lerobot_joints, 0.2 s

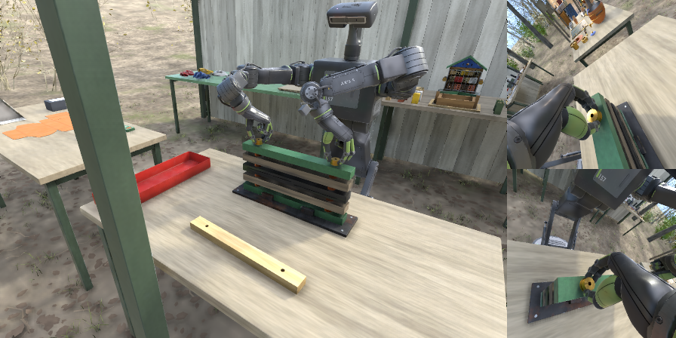R joints 95 23 -94 52 130 -106 -111, 512 -146 1017, -2 2 -100, -83 56 3, 19, tips 13 31 124, 24 64 125, 6 64 124, -10 43 56, -22 42 51. L joints 112 13 -119 80 100 -106 153, 511 154 1016, 0 1 -100, 11 -99 -1, 19, tips 14 -29 124, 24 -63 125, 7 -65 125, -10 -43 56, -22 -42 51. Torso joints 427. Base. Camera 1331 424 1399, -72 -52 -45, -59 81 0
{"right_j1.pos": 94.6, "right_j2.pos": 22.6, "right_j3.pos": -94.2, "right_j4.pos": 52.3, "right_j5.pos": 130.3, "right_j6.pos": -106.0, "right_j7.pos": -111.3, "right_grip.pos": 19, "right_thumb_x.pos": 13.4, "right_thumb_y.pos": 30.6, "right_thumb_z.pos": 123.7, "right_index_x.pos": 24.0, "right_index_y.pos": 64.5, "right_index_z.pos": 125.1, "right_middle_x.pos": 6.0, "right_middle_y.pos": 64.1, "right_middle_z.pos": 124.3, "right_ring_x.pos": -10.3, "right_ring_y.pos": 42.5, "right_ring_z.pos": 55.9, "right_little_x.pos": -21.8, "right_little_y.pos": 42.3, "right_little_z.pos": 50.7, "left_j1.pos": 112.0, "left_j2.pos": 13.1, "left_j3.pos": -118.9, "left_j4.pos": 79.7, "left_j5.pos": 99.8, "left_j6.pos": -105.9, "left_j7.pos": 153.5, "left_grip.pos": 20, "left_thumb_x.pos": 13.7, "left_thumb_y.pos": -29.2, "left_thumb_z.pos": 124.0, "left_index_x.pos": 23.9, "left_index_y.pos": -62.5, "left_index_z.pos": 124.7, "left_middle_x.pos": 6.6, "left_middle_y.pos": -64.8, "left_middle_z.pos": 125.2, "left_ring_x.pos": -9.9, "left_ring_y.pos": -42.5, "left_ring_z.pos": 56.3, "left_little_x.pos": -22.1, "left_little_y.pos": -41.8, "left_little_z.pos": 50.9, "t1.pos": 426.6, "forward.pos": 0.0, "left.pos": 0.0, "turn_left.pos": 0.0}

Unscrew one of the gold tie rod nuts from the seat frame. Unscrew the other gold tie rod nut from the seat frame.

{"right_j1.pos": 94.8, "right_j2.pos": 22.1, "right_j3.pos": -94.6, "right_j4.pos": 52.3, "right_j5.pos": 129.8, "right_j6.pos": -106.7, "right_j7.pos": -111.4, "right_grip.pos": 22, "right_thumb_x.pos": 13.3, "right_thumb_y.pos": 28.9, "right_thumb_z.pos": 123.7, "right_index_x.pos": 24.0, "right_index_y.pos": 67.4, "right_index_z.pos": 125.1, "right_middle_x.pos": 6.0, "right_middle_y.pos": 67.5, "right_middle_z.pos": 124.3, "right_ring_x.pos": -10.4, "right_ring_y.pos": 42.1, "right_ring_z.pos": 56.1, "right_little_x.pos": -21.1, "right_little_y.pos": 41.5, "right_little_z.pos": 51.4, "left_j1.pos": 111.8, "left_j2.pos": 13.0, "left_j3.pos": -118.8, "left_j4.pos": 79.4, "left_j5.pos": 100.1, "left_j6.pos": -106.0, "left_j7.pos": 153.9, "left_grip.pos": 22, "left_thumb_x.pos": 13.7, "left_thumb_y.pos": -27.1, "left_thumb_z.pos": 124.0, "left_index_x.pos": 23.9, "left_index_y.pos": -64.6, "left_index_z.pos": 124.7, "left_middle_x.pos": 6.6, "left_middle_y.pos": -66.8, "left_middle_z.pos": 125.1, "left_ring_x.pos": -10.0, "left_ring_y.pos": -42.3, "left_ring_z.pos": 56.3, "left_little_x.pos": -21.8, "left_little_y.pos": -41.9, "left_little_z.pos": 50.8, "t1.pos": 426.6, "forward.pos": -0.1, "left.pos": 0.0, "turn_left.pos": 0.0}
